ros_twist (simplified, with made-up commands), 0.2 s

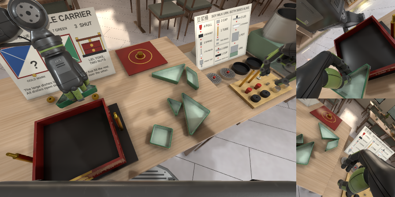R 370 -373 219, -1 0 -100, 93 38 -1, 29, tips 15 25 124, 24 69 126, 6 68 125, -10 40 66, -21 39 60. L 347 232 155, 11 7 -99, 80 58 12, 0, tips 15 -41 125, 24 -54 125, 7 -55 125, -10 -42 56, -22 -42 51. Base. Head 0 55. Camera 93 -1 499, 57 0 -82, 0 -100 0

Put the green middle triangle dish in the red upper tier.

right_twist: {linear: {x: -0.002, y: 0.002, z: 0.001}, angular: {x: 0.00, y: 0.00, z: 0.00}}
right_gripper: {position: 0.029}
right_thumb: {thumb_x: 0.000, thumb_y: 0.000, thumb_z: 0.000}
right_index: {index_x: 0.000, index_y: 0.000, index_z: 0.000}
right_middle: {middle_x: 0.000, middle_y: 0.000, middle_z: 0.000}
right_ring: {ring_x: 0.000, ring_y: 0.000, ring_z: 0.000}
right_little: {little_x: 0.000, little_y: 0.000, little_z: 0.000}
left_twist: {linear: {x: -0.170, y: 0.147, z: -0.004}, angular: {x: 0.04, y: -0.02, z: 1.15}}
left_gripper: {position: 0.000}
left_thumb: {thumb_x: 0.000, thumb_y: 0.000, thumb_z: 0.000}
left_index: {index_x: 0.000, index_y: 0.000, index_z: 0.000}
left_middle: {middle_x: 0.000, middle_y: 0.000, middle_z: 0.000}
left_ring: {ring_x: 0.000, ring_y: 0.000, ring_z: 0.000}
left_little: {little_x: 0.000, little_y: 0.000, little_z: 0.000}
cmd_vel: {linear: {x: 0.000, y: 0.000}, angular: {z: 0.00}}
head: {pan: 0.00, tilt: 0.00}
